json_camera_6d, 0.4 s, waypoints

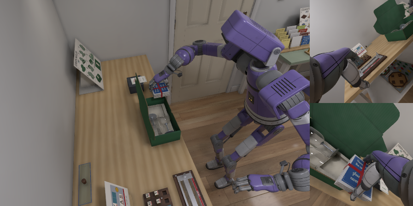R 32 -98 1306, -2 63 77, -97 18 -17, 96, tips 15 -14 122, 21 108 123, 4 107 125, -12 107 121. L 383 371 853, -39 63 67, 92 31 25, 65, tips 15 -7 124, 21 -87 125, 4 -87 126, -13 -88 122. Base. Camera 1820, -2 -70 -71
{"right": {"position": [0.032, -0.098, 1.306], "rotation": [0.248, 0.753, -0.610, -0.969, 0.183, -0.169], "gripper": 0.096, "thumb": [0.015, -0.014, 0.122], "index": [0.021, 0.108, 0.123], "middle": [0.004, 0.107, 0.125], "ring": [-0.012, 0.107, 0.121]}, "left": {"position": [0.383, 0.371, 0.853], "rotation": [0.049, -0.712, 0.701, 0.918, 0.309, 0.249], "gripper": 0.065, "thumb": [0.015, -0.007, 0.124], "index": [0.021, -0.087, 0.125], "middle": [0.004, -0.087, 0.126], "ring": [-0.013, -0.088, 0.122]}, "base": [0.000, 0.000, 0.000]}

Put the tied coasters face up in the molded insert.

{"right": {"position": [0.002, -0.031, 1.273], "rotation": [0.219, 0.737, -0.640, -0.975, 0.134, -0.179], "gripper": 0.091, "thumb": [0.013, 0.026, 0.127], "index": [0.021, 0.089, 0.128], "middle": [0.003, 0.095, 0.126], "ring": [-0.012, 0.099, 0.123]}, "left": {"position": [0.383, 0.372, 0.852], "rotation": [0.049, -0.712, 0.700, 0.918, 0.309, 0.250], "gripper": 0.065, "thumb": [0.015, -0.007, 0.125], "index": [0.021, -0.087, 0.125], "middle": [0.004, -0.087, 0.126], "ring": [-0.012, -0.088, 0.122]}, "base": [0.000, 0.000, 0.000]}
